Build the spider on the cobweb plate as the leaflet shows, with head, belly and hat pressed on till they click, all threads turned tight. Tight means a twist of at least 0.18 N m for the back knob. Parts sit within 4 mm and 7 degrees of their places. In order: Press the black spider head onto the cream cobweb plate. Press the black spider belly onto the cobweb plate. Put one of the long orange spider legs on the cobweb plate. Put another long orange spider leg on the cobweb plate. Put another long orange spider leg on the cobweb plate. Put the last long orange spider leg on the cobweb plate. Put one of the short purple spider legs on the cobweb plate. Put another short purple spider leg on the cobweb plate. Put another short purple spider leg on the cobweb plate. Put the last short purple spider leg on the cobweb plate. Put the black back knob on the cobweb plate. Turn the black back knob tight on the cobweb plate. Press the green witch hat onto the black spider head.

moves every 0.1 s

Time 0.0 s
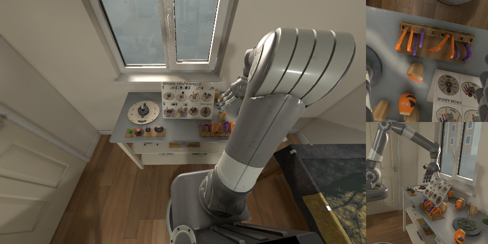C552 R580630383500600500401500486152t500408676i530590678m500590678r470590678e545524298 E492553

hold
Ri500503499r500503499
Ri500513494r500513494
Ri500520490r500520490
Ri500528482r500528482
Ri500522485r500522485
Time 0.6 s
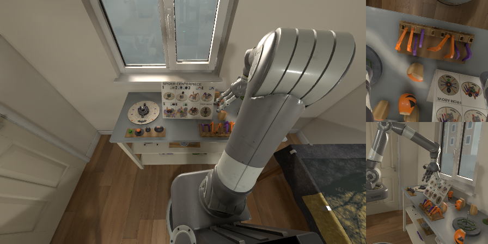C552 R580630383500600500401500486152t500407676i530614666m500590678r470614666e545524298 E492553

Ri500515489r500515489
Ri500507494r500507494
hold
Ri500501499r500501499
B500500502
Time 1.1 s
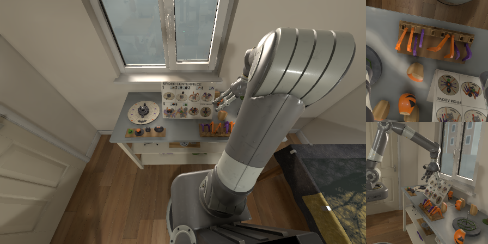C552 R580630383500600500401500486152t500407676i530621660m500590678r470621660e545524298 E492553

Ri500503497r500503497 B500500507
Ri500504496r500504496 B500500515
B500500523
R499500500i500503497r500503497 B500500530
B500500536
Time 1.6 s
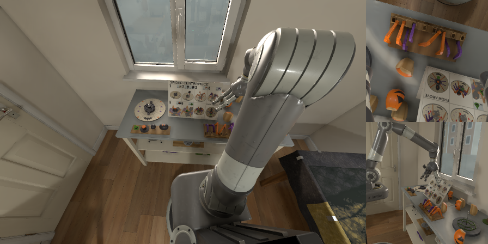C552 R579630383500600500401500486152t500407676i530621661m500590678r470621661e545524298 E492553

B500500543
Ri500503497r500503497 B500500549
R499500500 B500500554
Ri500503497r500503497 B500500559
Ri500503497r500503497 B500500565
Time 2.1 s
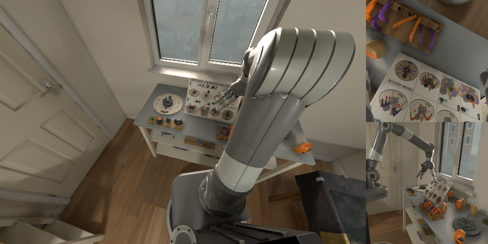C552 R579630383500600500401500486152t500407676i530619662m500590678r470619662e546524298 E492553

Ri500503497r500503497 B500500569
Ri500503497r500503497 B500500572
Ri500503497r500503497 B500500575
R499500500 B500500578
Ri500505496r500505496 B500500580
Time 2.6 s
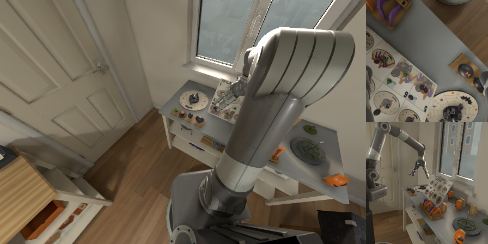C552 R579630383500600500401500486152t500407676i530616665m500590678r470616665e546524298 E492553

B500500581
R500499500 B500500581
Ri500505496r500505496 B500500582
Ri500504496r500504496 B500500581
B500500579
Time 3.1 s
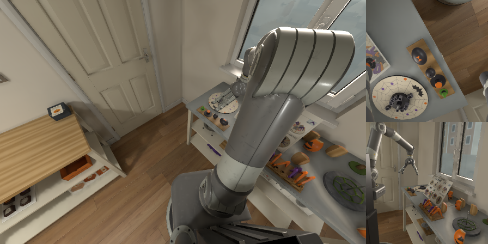C552 R579630384500600500401500486152t500407676i530621660m500590678r470621660e546524298 E492553

Ri500504496r500504496 B500500577
Ri500503497 B500500574
B500500571
B500500566
R501500500i500503497 B500500562
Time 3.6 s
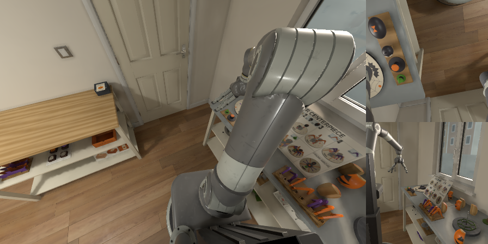C552 R579630384500600500401500486152t500407676i530620661m500590678r470621660e545524298 E492553

Rr500505496 B500500557
Ri500503497 B500500551
Ri500503497r500503497 B500500545
R501500499i500503497 B500500539
Ri500503497 B500500532
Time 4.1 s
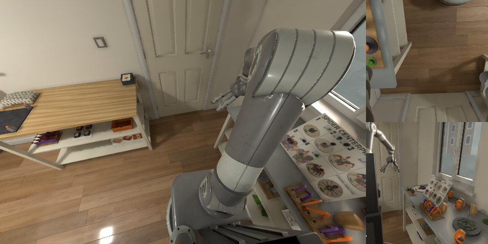C552 R579630383500600500401500486152t500407676i530617663m500590678r470625657e545524298 E492553

Ri500503497 B500500525
B500500518
Ri500505496 B500500511
R501500500i500506495
B505500493
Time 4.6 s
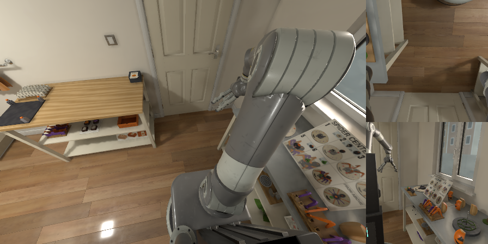C552 R579630384500600500401500486152t500407676i530618663m500590678r470625657e545524298 E492553

Ri500505496 B513500481
Ri500505496 B521499468
R501501501i500505496 B529499457
Ri500503497 B536498449
B541498440
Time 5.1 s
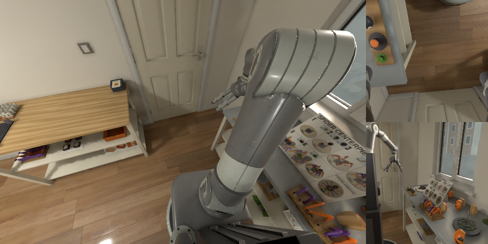C552 R580630383500600500401500486152t500407676i530623658m500590678r470625656e544524296 E492553

B546497433
B549497429
R502500500 B551497426
R501500500 B551496425
B550496427
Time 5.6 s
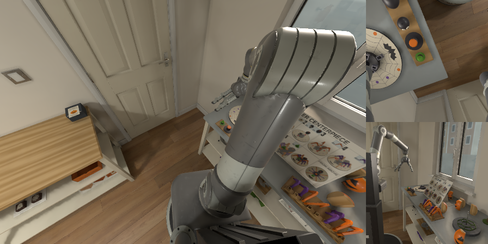C552 R580630383500600500401500486152t500407676i530624657m500590678r470625656e544524295 E492553

B548497432
B544497438
B539498444
B533498453
B525499463
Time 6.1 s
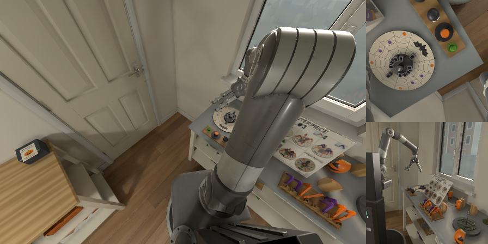C552 R580630383500600500401500486152t500407676i530624657m500590678r470625657e544524297 E492553

R499500499 B517499475
R498499499 B509499487
hold
hold
hold
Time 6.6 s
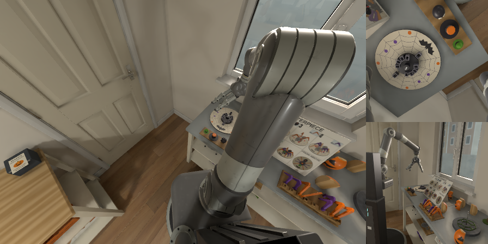C552 R580630383500600500401500486152t500407676i530624657m500590678r470625657e545524299 E492553

hold
hold
hold
E498500
E483500
E455500
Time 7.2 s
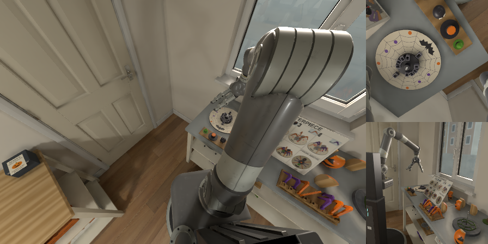C552 R577630385500600500401500484152t500407676i530624657m500590678r470625657e543524299 E491553

E421500
E391500
E372500
E367500
E376500
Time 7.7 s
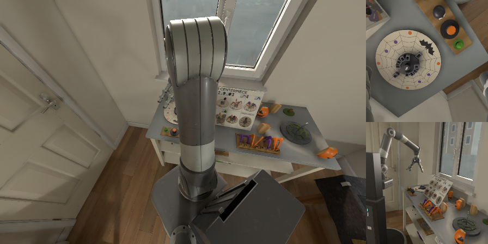C552 R483630401500600500425500433152t500407676i530624657m500590678r470625657e501524311 E458553

E398500
E432500
hold
hold
hold
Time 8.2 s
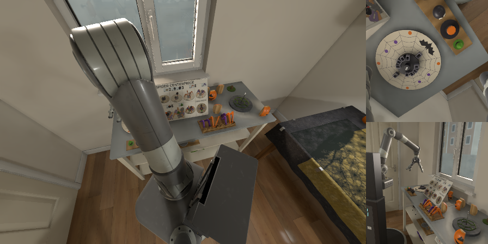C552 R424630382500600500455500411152t500407676i530624657m500590678r470625657e473524305 E437553

hold
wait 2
Rt500501500m500499500
R500501499500503500500t500509500m500491500
R501503497500507499500t500512500m500488500
R502506495500514498500t500511500m500489500
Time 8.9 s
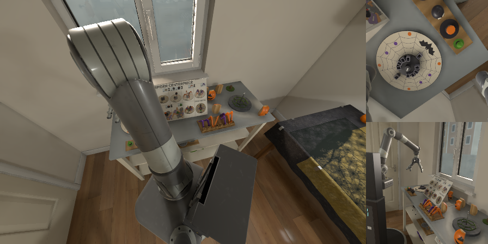C552 R423631381501600500451500413144t500415677i530624657m500582679r470625657e473524305 E437553

R503508493500521498500t500509499m500490499
R504509490501528498500t500507499m500489499
R505510488501534497500t500507499m500489499
R505511487501537496500t500506500m500488500
R505512488502539496500t500507500m500487500
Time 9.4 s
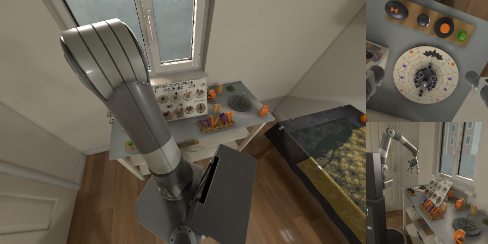C552 R425635377505600500415504448118t500426676i530624657m500567678r470625656e472524303 E437553

R505511488503540496500t500508500m500487500
R506511487504540496500t500509500m500487500
R506511487505539496500t500509500m500487500
R506511487505539496500t500509500m500488500
R505510488505539496500t500509500m500490500
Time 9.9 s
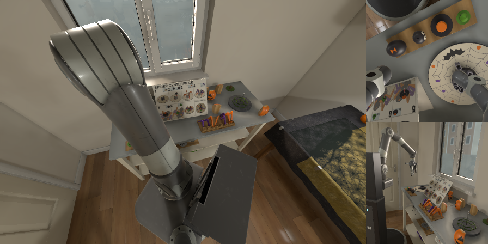C552 R429642369513599500405513530086t500437676i530624657m500546678r470625656e470524300 E437553

R505511488506539496500t500510500m500495500
R505512488507539497500t500510500m500497500
R505512488508539497500t500510500m500498500
R505513488508539496500t500511500
R505514489509538496500t500501500
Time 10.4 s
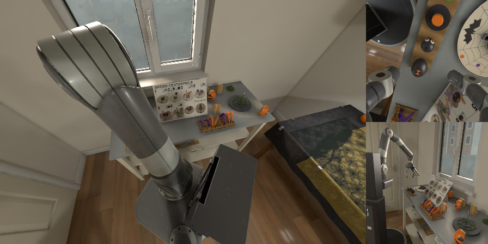C552 R432649362521598501454509588066t500450676i530624657m500540678r470625656e467524298 E437553

R505516490509537497500t500506499i500497502m500488498r500497503
R505517490509534498500t500503500i500501500m500499500r500500501
R504518491508529498500t500505500m500502501
R502519493507523498500t500502500m500503501
R502521496504515499500t500503500m500503500
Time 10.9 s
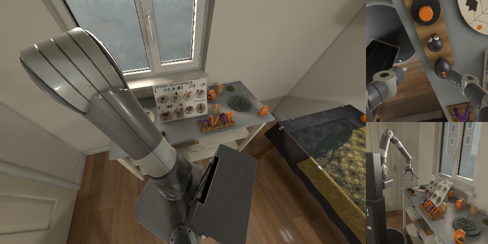C552 R434659357526596502513494599059t500456676i530625657m500538678r470624658e461526297 E437553

R501521498502507500500r500501499
R501515500501502500500
R500509500m500501500
R500504500t500501500r500502498
hold
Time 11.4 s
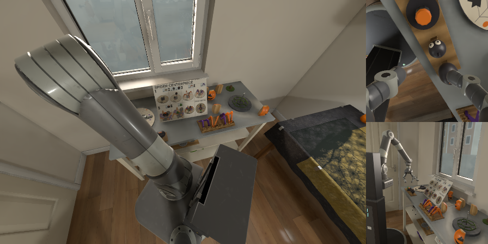C552 R435666357527596502520492598059t500457676i530625657m500539678r470623658e455529299 E437553

hold
R502504502
R504508505500501500500
R507512509
R509514512500501500500
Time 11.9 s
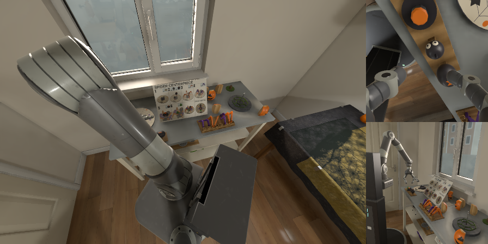C552 R436670359527596502520492598058t500458676i530625657m500539678r470623659e453530301 E437553

R509516512
R507518511
R505518507
R502518502
R500518500
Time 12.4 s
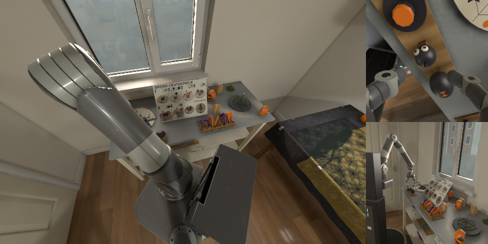C552 R440680364527596501521493597058t500458676i530625657m500539678r470623659e447535308 E437553

R500517500
R500515500
R501514500
R500511500
R500509500500501500500
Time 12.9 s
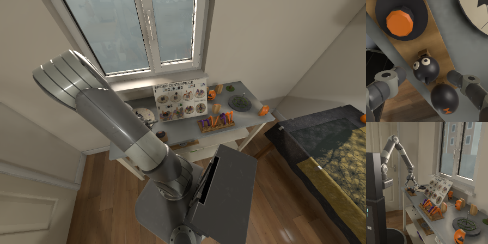C552 R440688364527596501521492597058t500458676i530625657m500539678r470623659e442540311 E437553

R500506500
R500504500
R500502500
hold
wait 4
R499500500
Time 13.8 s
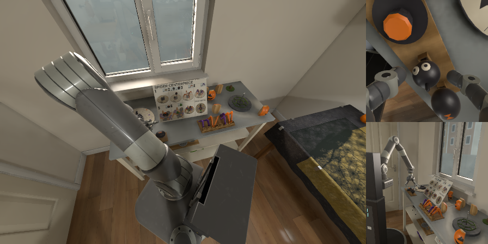C552 R440690364527596501522492597058t500458676i530625657m500539678r470623659e441541312 E437553

hold
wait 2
Rt500505500m500495500r500502498
hold
Rt500505500
Rt500505500m500495500
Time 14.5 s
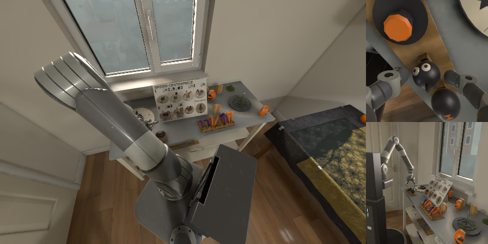C552 R439690364527596501522492597050t500462676i530625657m500535678r470622659e440541312 E437553

Rt500505500m500496500
Rt500505500m500496500
Rt500505500m500496500
Rt500505500m500496500
Rt500505500m500496500
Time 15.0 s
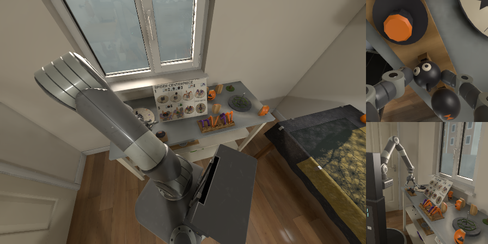C552 R439690364527596501522492597037t500468676i530625657m500529678r470622659e440541312 E437553

Rt500502500m500496500
Rt500505498i500499501m500493498r500502498
Rt500514495i500494505m500479492r500499501
Rt500523491i500493506m500466485r500495504
Rt500525490i500492506m500463483r500492506
Rt500525490i500492506m500464484r500491507
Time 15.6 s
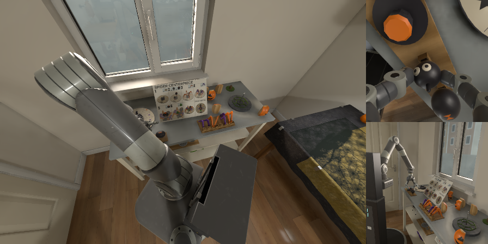C552 R439690364527596501522492597032t500471675i530618662m500526677r470617664e440541312 E437553

Rt500525491i500492506r500492506
Ri500492505r500492505
Ri500492505r500495503
Ri500492505r500496503
R500497500i500492505r500494503
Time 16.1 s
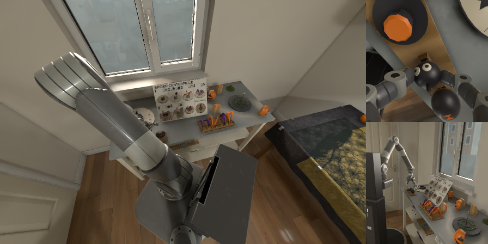C552 R439690364527596501522492597032t500471675i530607670m500527677r470607670e440541312 E437553

R500492500i500492505r500495503
R500485500i500491504r500501499
R500477500
R499473502500497501500
R496474505499492501500
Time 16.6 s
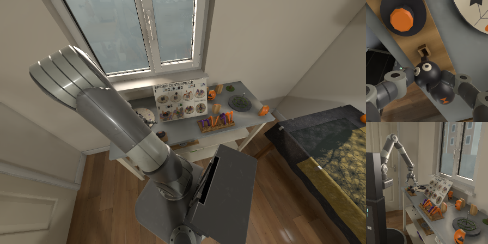C552 R439680364526596502520492598032t500471675i530595676m500527677r470603674e447535308 E437553

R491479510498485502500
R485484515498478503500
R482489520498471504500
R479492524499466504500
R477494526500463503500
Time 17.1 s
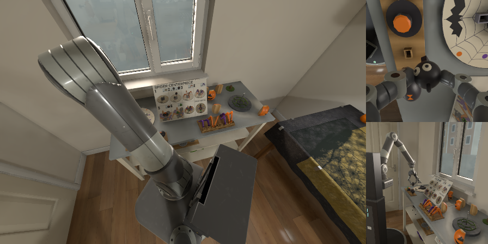C552 R430672374518598510474495596032t500471675i530595676m500527677r470603673e453532309 E437553

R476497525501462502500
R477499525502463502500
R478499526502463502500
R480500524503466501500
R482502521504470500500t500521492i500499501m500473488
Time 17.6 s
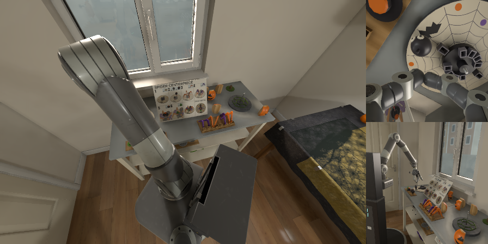C552 R417671388504598520417492555000t500486671i530595676m500503668r470603673e455534316 E437553

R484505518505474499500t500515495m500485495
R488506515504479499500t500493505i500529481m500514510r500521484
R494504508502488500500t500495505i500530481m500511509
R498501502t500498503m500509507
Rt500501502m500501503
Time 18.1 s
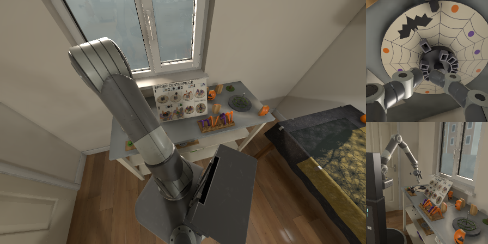C552 R412673394498597526404492526008t500482675i530623659m500513677r470619662e455536321 E437553

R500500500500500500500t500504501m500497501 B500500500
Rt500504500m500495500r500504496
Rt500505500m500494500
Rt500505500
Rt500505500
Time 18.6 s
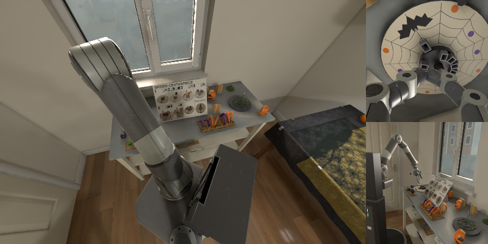C552 R412673394498597526404492526000t500487676i530625657m500509678r470620661e455536321 E437553

Rt500507497i500499501m500489495r500503497
Rt500512494i500493506m500481490r500498502
Rt500506498i500491508m500490496r500490507
R500498500t500502499m500495498r500493506
R500493500t500490500i500499501m500508500r500499501
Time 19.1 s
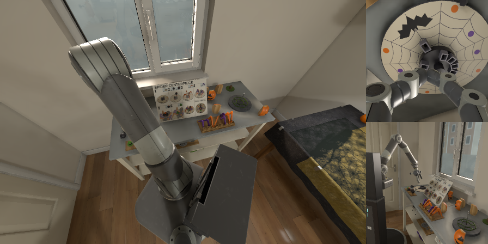C552 R412673394498597526404492526000t500489676i530617664m500508678r470612667e455536321 E437553

R499487498t500481500i500506495m500525500r500509493
R494482493498500500500t500475500i500507494m500531500r500510492
R487482486496501500500t500475500i500506495m500526500
R477486478494502501500r500506495
R469491469493502501500i500502498
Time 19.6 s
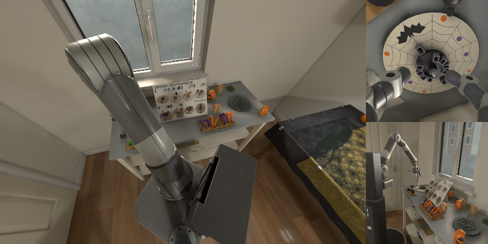C552 R406665388498598520404492528053t500462676i530624658m500538678r470623659e457533317 E437553

R464495463491502500500t500496500m500501500
R465499462490503500500t500499500
R470501466491503500500
R475501471493502499500
R480501477494502499500
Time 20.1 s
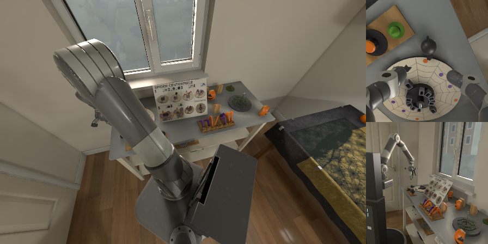C552 R389664369499600506406497533058t500458676i530625657m500539678r470624658e451536315 E437553

R486502483495501499500
R491501490497501500500
R496500494
R498500497499500500500
hold
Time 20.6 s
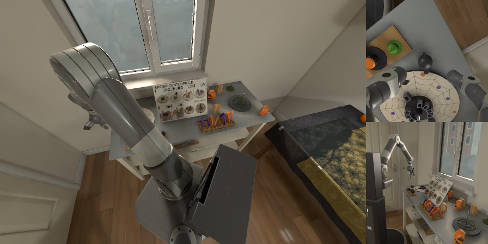C552 R384664363500600500406500535058t500458676i530625657m500539678r470624658e449537316 E437553

hold
hold
hold
R504502498501500500500t500502500m500498500
R508504496502500499500t500503499i500499501m500495499
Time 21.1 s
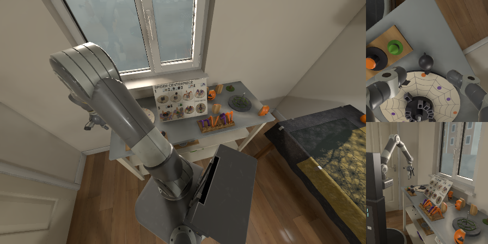C552 R385665362500600501406500535057t500459676i530625657m500539678r470624658e449537315 E437553

R515506492504500497500t500502500i500500499m500498500
R522508488507499496500t500505499i500498502m500493499r500499500
R531512486511499494500t500500501i500501499m500501500r500501499
R536515486514499492500r500502498
R532517491517499492500r500503497
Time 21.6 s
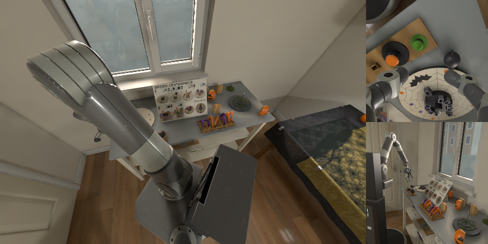C552 R401671357510597520406503534052t500460676i530623659m500536678r470622659e450533306 E437553

R525518498519499492500i500502498r500504497
R513519504520499492500
R499519510521499493500r500503497
R484520515521498495500r500501499
R474519517520497496500
